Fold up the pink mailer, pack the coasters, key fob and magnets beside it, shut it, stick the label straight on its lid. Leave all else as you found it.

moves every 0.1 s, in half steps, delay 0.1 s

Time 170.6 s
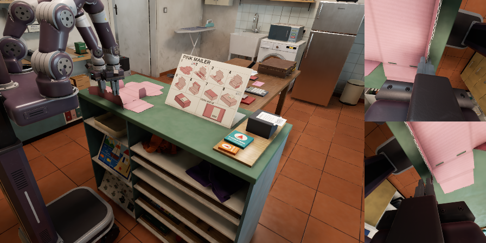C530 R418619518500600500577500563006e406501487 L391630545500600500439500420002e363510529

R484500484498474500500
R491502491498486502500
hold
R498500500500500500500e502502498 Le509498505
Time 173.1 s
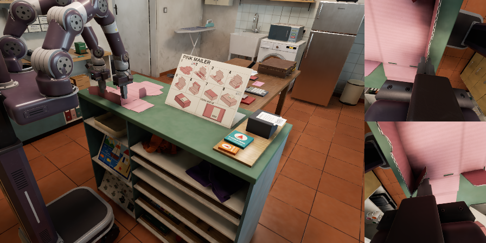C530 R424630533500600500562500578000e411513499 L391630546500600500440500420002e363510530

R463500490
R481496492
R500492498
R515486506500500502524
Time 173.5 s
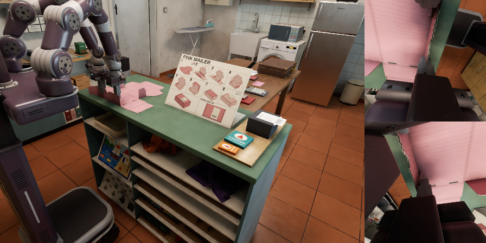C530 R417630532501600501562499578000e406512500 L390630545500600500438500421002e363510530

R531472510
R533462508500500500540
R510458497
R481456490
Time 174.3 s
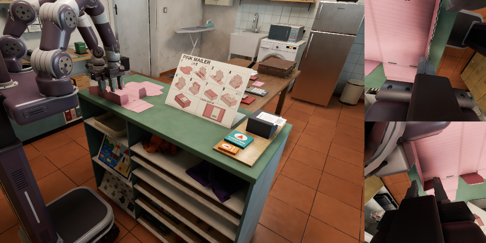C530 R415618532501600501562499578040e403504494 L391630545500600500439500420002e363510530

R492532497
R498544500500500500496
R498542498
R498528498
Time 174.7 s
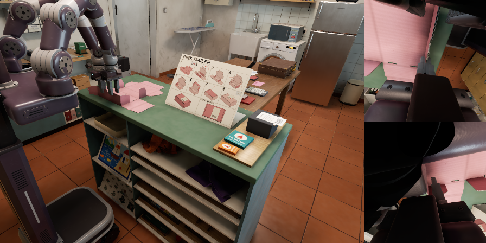C530 R412623532500600500562500578032e403508497 L391630545500600500439500420002e363510530

R498512498
R500504498
hold
R498498500500500500468 L498502498500500500524
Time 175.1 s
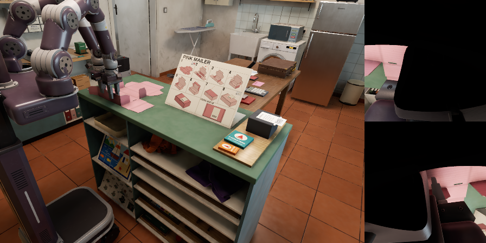C530 R412629532500600500562500578032e403511499 L391630545500600500439500420002e363510530

R498498500
hold
hold
hold
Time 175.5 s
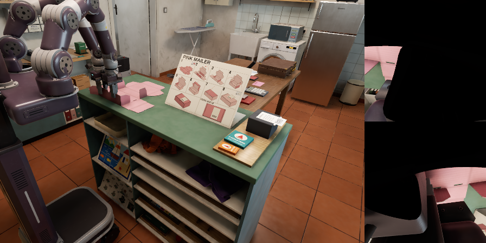C530 R412629532500600500562500578002e403511499 L390630545500600500439500420026e364510530

hold
hold
hold
L498498498
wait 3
L498484498
L496468500
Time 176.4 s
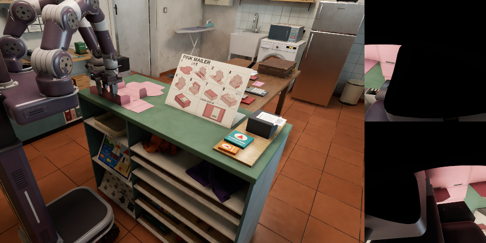C530 R412629532500600500562500578002e403511499 L390630545500600500439500420026e363510530

L480456500
L462454500500502500484
L440470497
L428494496500500500482
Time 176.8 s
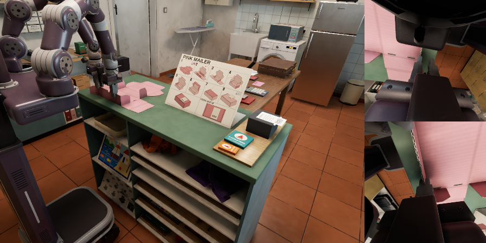C530 R412629532500600500562500578002e403511499 L385621546501600500439500421010e357503528

L436518495
L454536497
L471542505
L482540516
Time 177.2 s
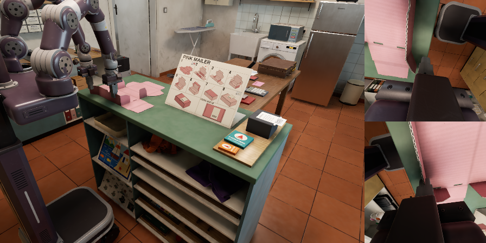C530 R412629532500600500562500578002e403511499 L373626545501600500439500421000e353502530

L484528534
L484514551
L497502560
L515498562
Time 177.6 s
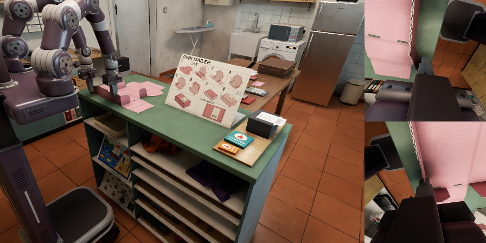C530 R412629532500600500562500578002e403511499 L370632554500600499439500421000e353508537

L537498550
L552498536
L563498511
L566498489502500500500
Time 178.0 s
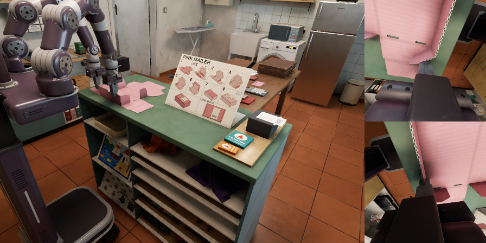C530 R412629532500600500563499577002e403511499 L379632563500600499439499421000e355511542

L556496466
L542498450
L522498446
L508498449
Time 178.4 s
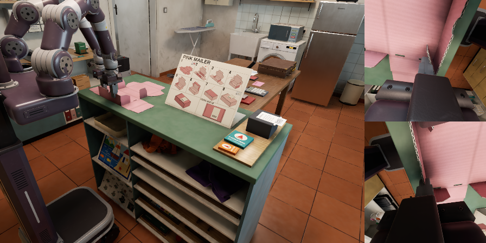C530 R412629532500600500562500578002e403511499 L390632556499600500439500421000e362513537

L500498464
L496496479
L498482502
L502466520
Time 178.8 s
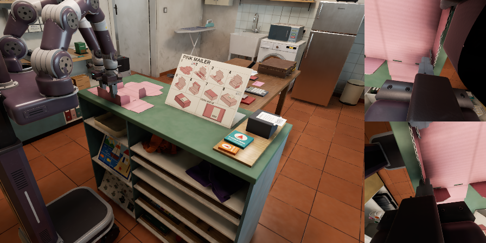C530 R412629531499600500560501580002e403511499 L390631551500600501439500421000e363512533

L502448538498494500500
L500444550500484500510
L506458551500468500506
L513476548500454500500
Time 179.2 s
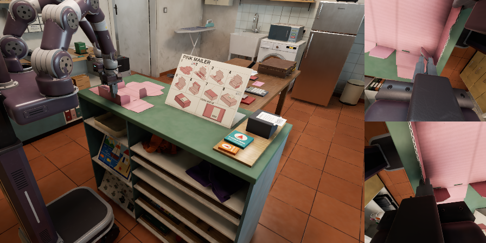C530 R412629532500600500562500578002e403511499 L391621560500600500446500416010e359507534

L519490544500442500500
L523498543500436500511
L524502541500434500500
L524502541502434498504
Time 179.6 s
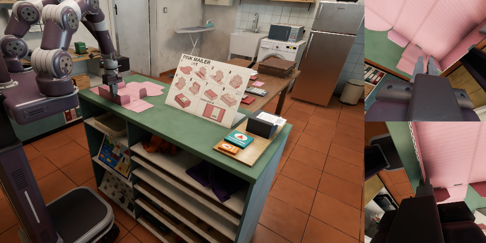C530 R412629532500600500562500578002e403511499 L395619569500600499486499401013e359510538

L524502539502432498500
L526502539500434500505
L526502541500434500500
L524502541502434498505
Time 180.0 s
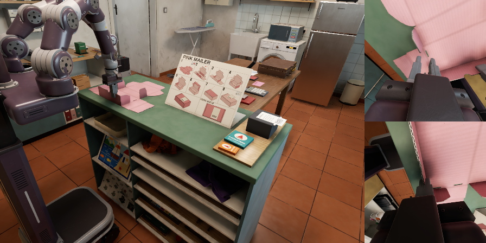C530 R412629532500600500562500578002e403511499 L401620578499600499536500407022e362515543

L522502539502436498500
L520500536500442498503
L515500526500456498500
L510500515502472500500
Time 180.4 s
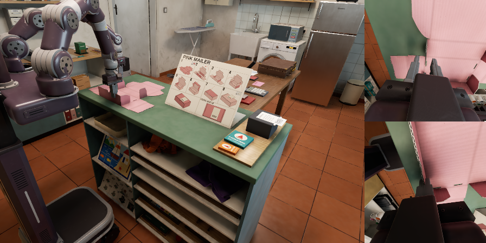C530 R412629532500600500562500578002e403511499 L405621587500600499573500432030e364522548

L505500507502486500500
hold
L498498498
hold
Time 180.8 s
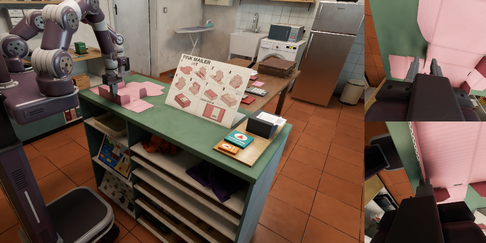C530 R412629532500600500562500578002e403511499 L407621588500600500579500439030e365524549

L500500498
L502508498
L506520499500502500503
L508534499
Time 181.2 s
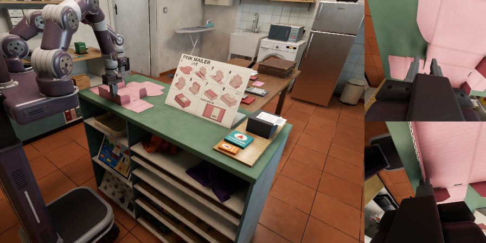C530 R412629532500600500562500578002e403511499 L407623588500600500579500439031e365525549

L508540499
L502534498
L500524498
hold
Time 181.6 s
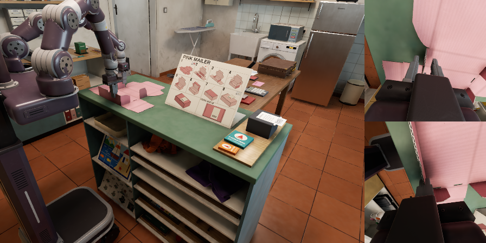C530 R412629532500600500562500578002e403511499 L408630589500600500579500438033e367531550

L498502498
hold
L498498498500500498497
hold
L500498498500500500497
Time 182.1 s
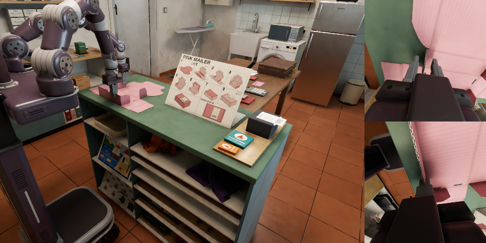C530 R412629532500600500562500578002e403511499 L408631589500600500579500438030e367531551

hold
L500498498500500500497
hold
L498498498500500500497
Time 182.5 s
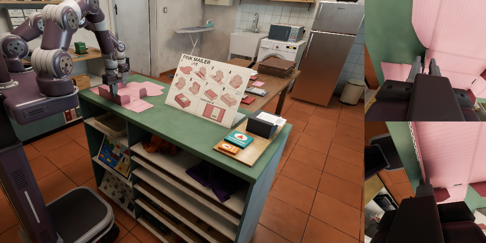C530 R412629532500600500562500578002e403511499 L408631589500600500579500438024e367532551

hold
L498498498500500500497
hold
L498498498500500500497
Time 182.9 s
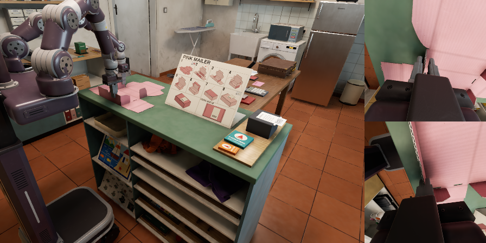C530 R412629532500600500562500578002e403511499 L408631589500600500579500438018e367532551

hold
L500498498500500500497
hold
L500498498500500500497
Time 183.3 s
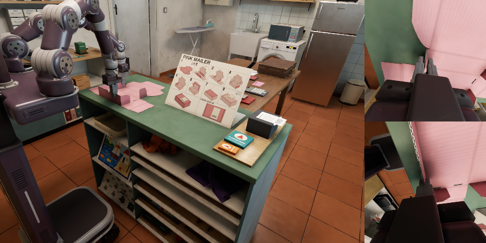C530 R412629532500600500562500578002e403511499 L408631589500600500579500438012e367532551

L498498498
L498498498502500500497
hold
hold
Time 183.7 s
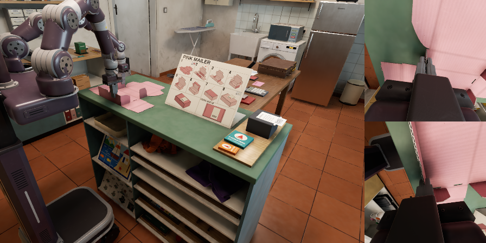C530 R412629532500600500562500578002e403511499 L408631589500600500579500438006e368531551

hold
L498496498504500496500
L496494496509500493500
L493490491515500488500
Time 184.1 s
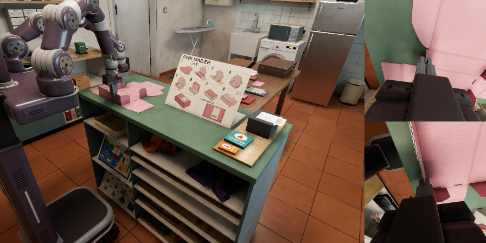C530 R412629532500600500562500578002e403511499 L408631589501600501579500438006e367531550

L491488487522502482500
L488486483522500480500
L484484478520500482500
L479486471513500489500
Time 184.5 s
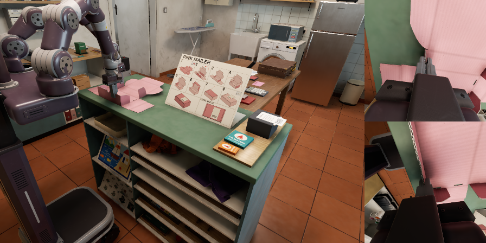C530 R412629532500600499561501579002e403511499 L407629587513598516578500438006e364522546

L476490465
L474496463
L472502463493502505500
L471508458489502507500
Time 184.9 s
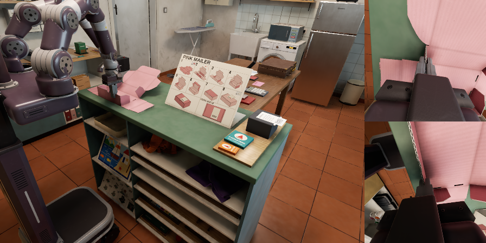C530 R412629531500600500561500580002e403511499 L403627582518596523579500438007e361516541

L472514459487502509500
L474520463487502511500
L478530467487502511500
L483538472489502509500
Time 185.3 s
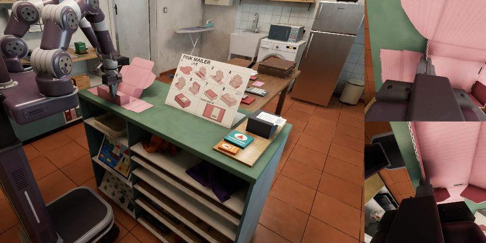C530 R412629531499600499561501579002e403511499 L398628576514597518579500438004e360514540

L486542480491502507500
L489544487491502505507
L494544495491500505500
L500540502
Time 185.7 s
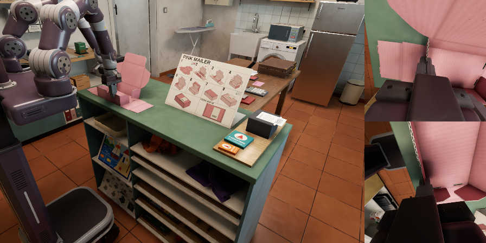C530 R411629531500600500561500579002e403511500 L395630571512598515578500438005e360515540

L503526506496500504507
hold
hold
hold
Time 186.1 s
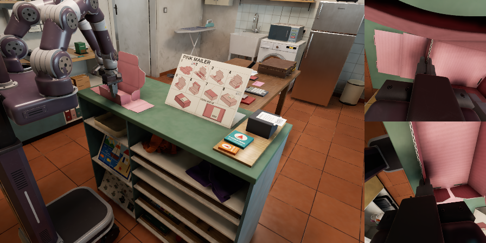C530 R412629532501600501563498577002e403511499 L394633571511599513578500438005e361516541

R499500494
hold
hold
R502500500500500500500
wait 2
R500500500
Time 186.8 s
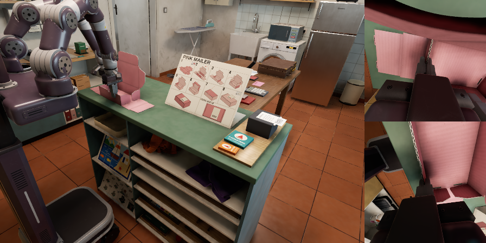C530 R412629532502600502564497577002e403511499 L394633571511599513578500438005e361517541

R500500500498500502524
hold
hold
hold
R502494500500498502500
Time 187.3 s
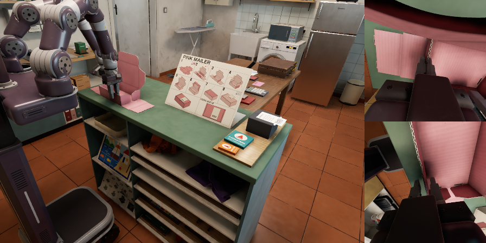C530 R412629532501600501564498577026e403511499 L395633571511599513578500438005e361517541

R502482498498496502500
R507468495498502502500
R517454494500514502500
R529450489500530500496
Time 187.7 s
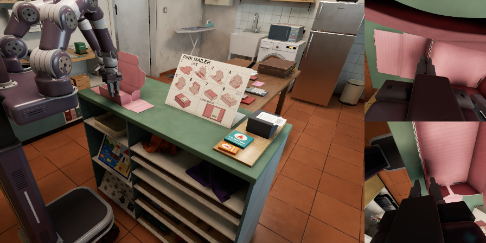C530 R412626531501600501563499578026e403508497 L395633571511599513578500438005e361517541

R542458483498544500500
R553472478498554500491
R561486477498562500500
R567496477498566500494
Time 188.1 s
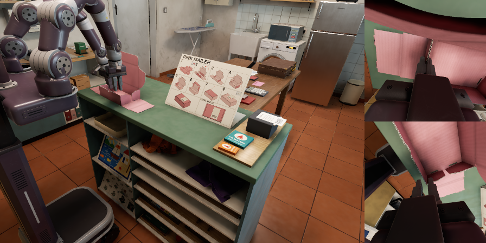C530 R421616527500600501583499555017e407502490 L395633571511599513578500438005e361517541

R573504478500566500500
R575508478500564500496
R575510478498564500500
R575512478498564498495
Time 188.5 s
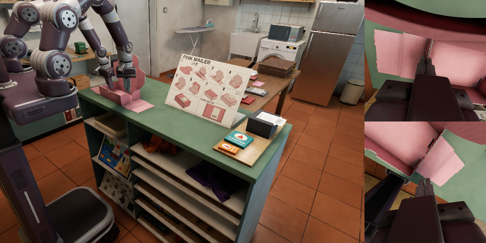C530 R436616522499600501600501510005e415503487 L395633571511599513578500438005e361517541

R577522477498566498500
R578530473498564498500
R578534473498560498500
R567534475500550498500
